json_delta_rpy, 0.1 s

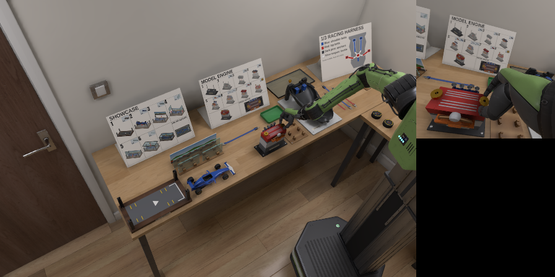R 302 -526 146, 34 4 -94, 13 -99 0, 14, tips 15 27 123, 15 68 125, 6 44 65, -10 42 58. Base. Camera 924 547 1447, -12 -63 -77, -98 20 0

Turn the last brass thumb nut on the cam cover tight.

{"arm": {"position": {"x": -0.7, "y": 0.4, "z": 0.5}, "rotation": {"roll": -0.7, "pitch": 1.7, "yaw": 9.9}, "grip": 0.12, "thumb": {"thumb_x": 1.1, "thumb_y": 1.9, "thumb_z": 1.0}, "index": {"index_x": 0.0, "index_y": -4.0, "index_z": 0.0}, "middle": {"middle_x": 0.0, "middle_y": 0.0, "middle_z": 7.0}, "ring": {"ring_x": 0.0, "ring_y": 0.0, "ring_z": 7.0}}}
